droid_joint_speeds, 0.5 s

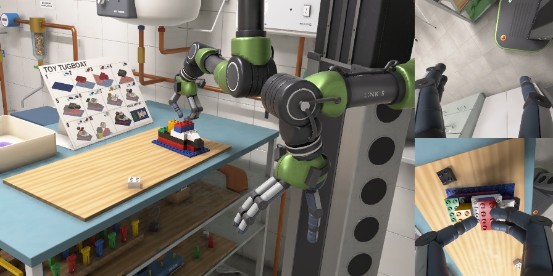R joints 86 -18 114 20 -61 148, 135 -543 113, 0 0 -100, -52 85 0, 20, tips 0 -19 129, 12 18 130, -12 18 130. L joints 1 -50 136 0 -110 -1, 148 222 140, 28 0 -96, -96 0 -28, 126, tips 0 75 145, 12 -74 147, -12 -74 147. Torso joints 724. Base. Camera 470 819 529, -28 -90 -32, -96 28 5

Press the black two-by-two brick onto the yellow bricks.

[0.16, 0.53, -0.77, 0.36, -0.06, -0.73, 0.83, 0.000, -0.002, 0.000, 0.000, 0.000, 0.000, 0.000, 0.000, 0.000, 0.02, 0.00, 0.00, -0.01, 0.00, -0.02, 0.00, 0.000, 0.000, 0.000, 0.000, 0.000, 0.000, 0.000, 0.000, 0.000, 0.000, 0.000, 0.000, 0.000]
